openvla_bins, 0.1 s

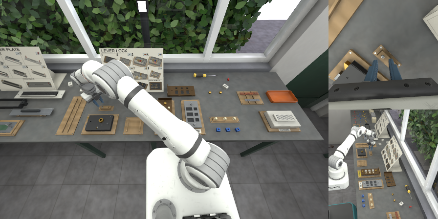R -424 -43 831, 0 54 84, 64 -65 42, 25. Base. Camera 742, 0 -54 -84

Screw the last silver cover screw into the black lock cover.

128 131 133 130 126 129 59 128 128 128
